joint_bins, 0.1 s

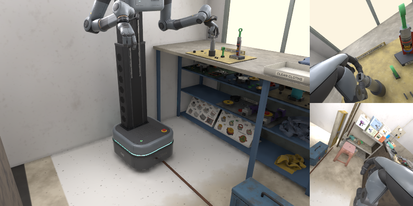R joints -31 21 -6 143 -2 -78 34, 378 -327 1016, -1 0 -100, 93 -37 -1, 22, tips 17 19 107, 26 73 109, 6 44 75, -13 40 66. L joints -23 11 4 127 -25 -103 84, 315 454 985, 0 1 -100, 10 -99 -1, 9, tips 17 -28 108, 25 -62 109, 6 -45 65, -13 -42 58. Torso joints 810. Base. Camera 1403 -1011 1242, -71 58 -40, 64 77 -2

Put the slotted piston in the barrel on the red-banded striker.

128 128 128 128 128 128 128 60 128 128 128 128 128 128 128 128 128 128 128 128 127 127 127 126 128 131 129 0 128 128 128 128 128 128 128 128 128 128 128 128 128 128 128 128
